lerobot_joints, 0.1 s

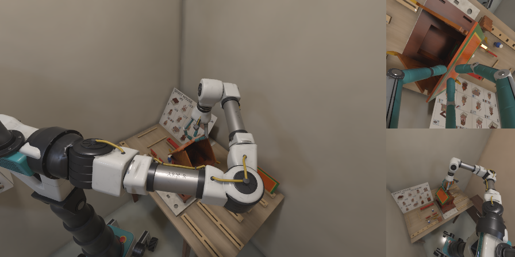R joints 63 86 -54 108 -83 91 143, 417 -386 366, 9 15 -98, 49 85 18, 17, tips 0 -14 199, 13 8 200, -13 8 199. Torso joints 509. Base. Camera -206 -522 1037, 70 16 -69, 29 -96 7
{"j1.pos": 63.0, "j2.pos": 85.8, "j3.pos": -53.8, "j4.pos": 108.3, "j5.pos": -83.1, "j6.pos": 91.2, "j7.pos": 142.5, "grip.pos": 10, "thumb_x.pos": 0.0, "thumb_y.pos": -14.4, "thumb_z.pos": 199.4, "index_x.pos": 13.3, "index_y.pos": 7.6, "index_z.pos": 199.6, "middle_x.pos": -12.6, "middle_y.pos": 7.6, "middle_z.pos": 199.3, "t1.pos": 508.7, "forward.pos": 0.0, "left.pos": 0.0, "turn_left.pos": 0.0}

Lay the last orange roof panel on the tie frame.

{"j1.pos": 63.6, "j2.pos": 85.6, "j3.pos": -53.3, "j4.pos": 108.0, "j5.pos": -82.8, "j6.pos": 92.4, "j7.pos": 142.6, "grip.pos": 10, "thumb_x.pos": 0.0, "thumb_y.pos": -14.0, "thumb_z.pos": 199.0, "index_x.pos": 13.0, "index_y.pos": 7.6, "index_z.pos": 199.6, "middle_x.pos": -12.2, "middle_y.pos": 6.9, "middle_z.pos": 199.8, "t1.pos": 508.7, "forward.pos": -0.1, "left.pos": -0.1, "turn_left.pos": 0.0}
